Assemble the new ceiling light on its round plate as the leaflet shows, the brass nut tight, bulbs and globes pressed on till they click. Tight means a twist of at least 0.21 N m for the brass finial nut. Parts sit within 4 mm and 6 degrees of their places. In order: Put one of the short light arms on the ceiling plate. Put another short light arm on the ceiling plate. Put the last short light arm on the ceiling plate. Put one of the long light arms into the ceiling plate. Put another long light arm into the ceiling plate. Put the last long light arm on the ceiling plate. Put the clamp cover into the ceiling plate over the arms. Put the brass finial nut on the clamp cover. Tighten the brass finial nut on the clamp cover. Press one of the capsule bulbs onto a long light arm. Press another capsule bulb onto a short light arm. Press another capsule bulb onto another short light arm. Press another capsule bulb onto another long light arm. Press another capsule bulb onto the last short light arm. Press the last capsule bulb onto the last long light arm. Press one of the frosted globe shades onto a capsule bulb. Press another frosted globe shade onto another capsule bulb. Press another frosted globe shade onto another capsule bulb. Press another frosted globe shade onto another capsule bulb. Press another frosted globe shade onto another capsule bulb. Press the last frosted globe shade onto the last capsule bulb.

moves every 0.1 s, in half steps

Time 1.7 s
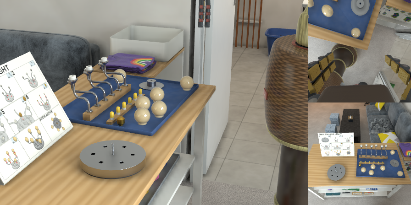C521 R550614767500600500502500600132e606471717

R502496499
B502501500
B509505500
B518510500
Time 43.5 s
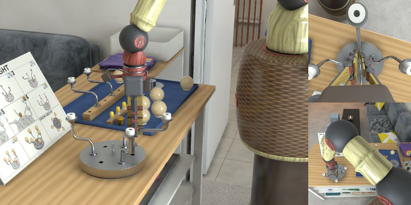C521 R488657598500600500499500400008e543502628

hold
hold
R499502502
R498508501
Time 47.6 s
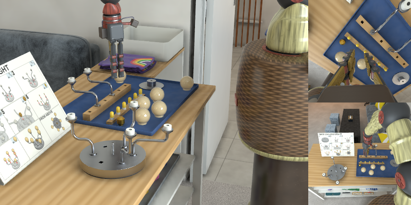C521 R466641692504600501468501595026e538496678

R476516618502580499500
R477516616502574499500
R478516613502566499500
R480518600502554501500
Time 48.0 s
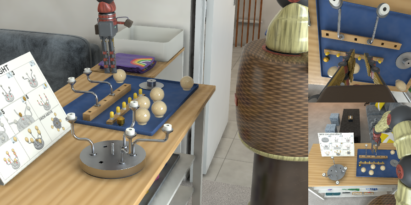C521 R461645717506600498521500598026e533504693

R486526581502540501500
R492532548502524501500
R498534514502512501500
R501522498
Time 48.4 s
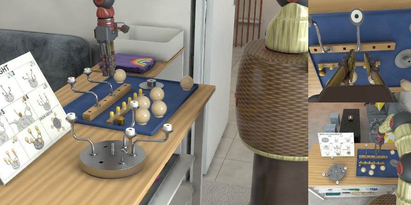C521 R459652727506600497537500593026e529513700

hold
hold
hold
Re485498502
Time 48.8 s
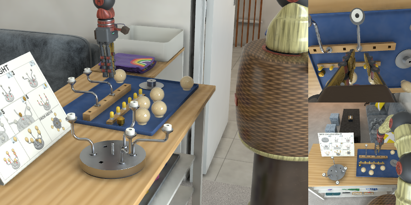C521 R459652727506600498536500593026e529513700

hold
R499510498
R494532498
R496548501
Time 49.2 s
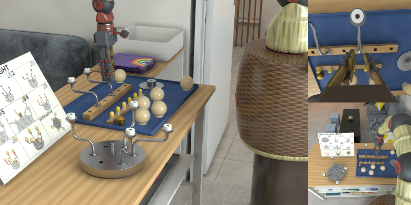C521 R458658727506600498536500593026e527516701

R498550499
R502536499
R505514497
hold
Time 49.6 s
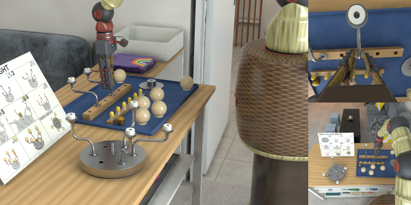C521 R457665727506600498536500593026e525521702

hold
hold
hold
R501498498500500500474
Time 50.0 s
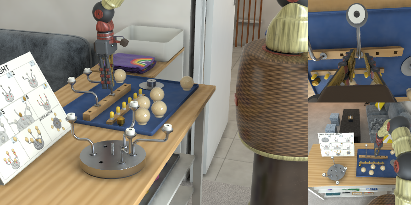C521 R458664727506600498536500593026e525521702

R501498498
hold
hold
hold
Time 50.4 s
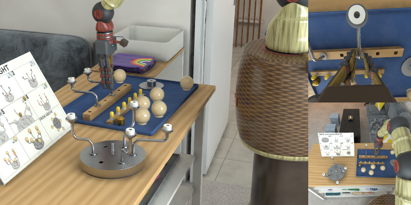C521 R457665727506600498536500593017e525522702

hold
hold
R502494499
R501474498
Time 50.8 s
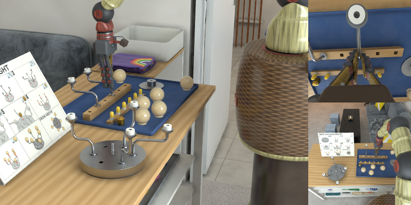C521 R458664727506600498536500593008e525521702

R501450498
R499424496502502501500
R499410491501506502500
R497398468499508502500
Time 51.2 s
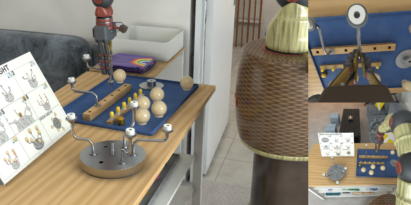C521 R457648725504600498539500592008e529512700

R500400439500510500500
R502416411501514498500
R504436390500516500500
R508454379500518500500
